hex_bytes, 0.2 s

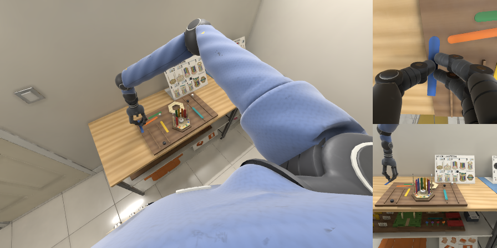R -342 792 554, -6 100 -7, 89 8 45, 0, tips 0 -10 176, 15 8 178, -15 8 178. Base. Head -20 55. Camera 898, 0 82 57, 100 0 0

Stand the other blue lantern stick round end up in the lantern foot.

7AA8236849C577AB5DFFF800800800800800800800800800800800800800800
